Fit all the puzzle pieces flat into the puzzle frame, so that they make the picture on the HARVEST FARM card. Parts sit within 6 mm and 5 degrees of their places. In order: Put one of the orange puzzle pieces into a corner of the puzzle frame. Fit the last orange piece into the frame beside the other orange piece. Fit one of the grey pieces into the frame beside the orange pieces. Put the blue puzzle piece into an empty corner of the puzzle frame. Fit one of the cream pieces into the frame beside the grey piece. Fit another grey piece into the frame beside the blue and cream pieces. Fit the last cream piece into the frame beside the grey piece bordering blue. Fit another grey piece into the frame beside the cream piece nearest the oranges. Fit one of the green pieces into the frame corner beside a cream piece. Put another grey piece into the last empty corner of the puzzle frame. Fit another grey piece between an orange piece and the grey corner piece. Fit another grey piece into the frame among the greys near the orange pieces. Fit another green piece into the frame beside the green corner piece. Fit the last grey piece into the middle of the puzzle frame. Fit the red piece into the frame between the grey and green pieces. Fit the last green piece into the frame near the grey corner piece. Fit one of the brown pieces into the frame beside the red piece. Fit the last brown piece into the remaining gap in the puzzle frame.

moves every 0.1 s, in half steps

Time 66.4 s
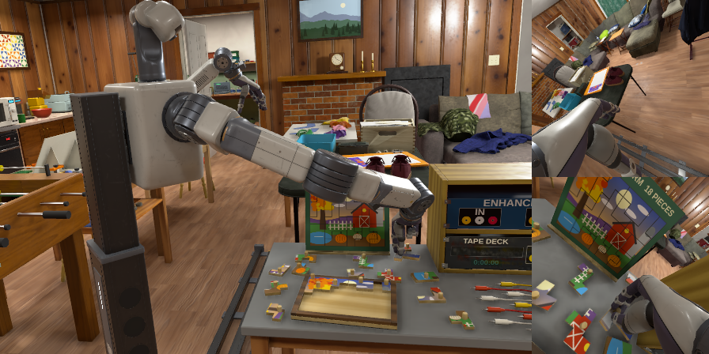C514 R592633543499600500505501600002t516537625i524553626m506555626r490542557l479541552e535556472 L485538682500600500419500442096t515512623i521394624m504394625r487393622l472396602e397535683

R483500473500462500500
R483500473500462500500
R481500471500462503500
R481500471500462503500
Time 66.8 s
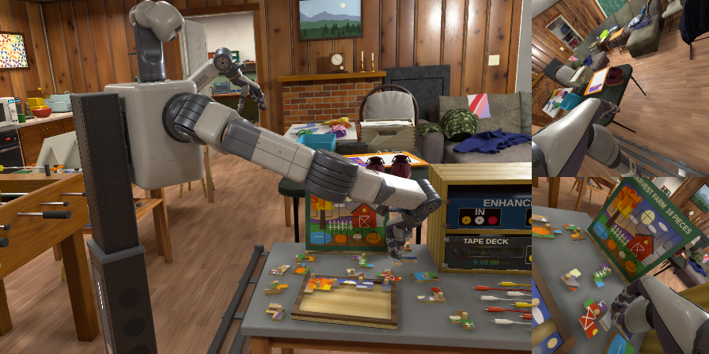C514 R589633538500600500481500598002t516537625i524553626m506555626r490542557l479541552e535556472 L485538682500600500419500442096t515512623i521394624m504394625r487393622l472396602e397535683

R481500471500462500500
R483502470500462500500
R483500470498462501500
R483500473498462501500
